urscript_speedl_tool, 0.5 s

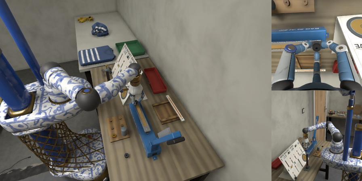R -18 771 709, 0 100 -1, 27 1 96, 32, tips 0 -24 147, 20 11 147, -21 12 146. Base. Camera 1642, -2 69 72, 100 2 0

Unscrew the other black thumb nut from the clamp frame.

speedl(in_tool([0.000, 0.000, 0.003, 0.00, 0.00, 1.96]), a=5)
rq_move(199)
set_thumb([0.000, 0.000, 0.000])
set_index([0.000, 0.000, 0.000])
set_middle([0.000, 0.000, 0.000])
set_base([0.000, 0.000, 0.000])
